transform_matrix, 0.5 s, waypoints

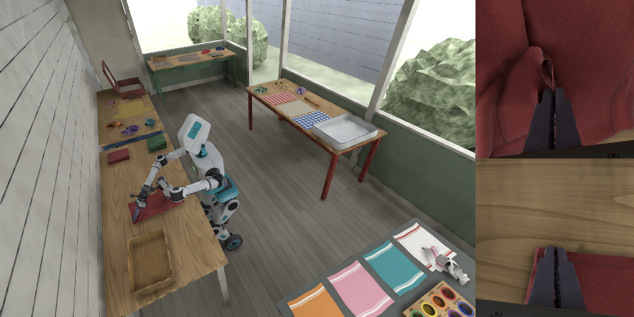R 702 41 30, 61 25 -75, 8 -96 -25, 3. L 414 -44 28, 0 -21 -98, 19 -96 20, 3. Base. Camera 404 1414 1506, -32 -70 -64, -89 45 -5
right matrix: 0.786 0.084 0.612 0.702 -0.092 -0.964 0.250 0.041 0.611 -0.253 -0.750 0.030; gripper: 0.003
left matrix: 0.981 0.195 -0.001 0.414 0.190 -0.959 -0.208 -0.044 -0.042 0.204 -0.978 0.028; gripper: 0.003
base: 0.000 0.000 0.000

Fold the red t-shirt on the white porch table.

right matrix: 0.786 0.078 0.614 0.702 -0.096 -0.965 0.246 0.042 0.611 -0.252 -0.750 0.030; gripper: 0.000
left matrix: 0.980 0.201 -0.001 0.414 0.197 -0.960 -0.197 -0.044 -0.041 0.193 -0.980 0.027; gripper: 0.000
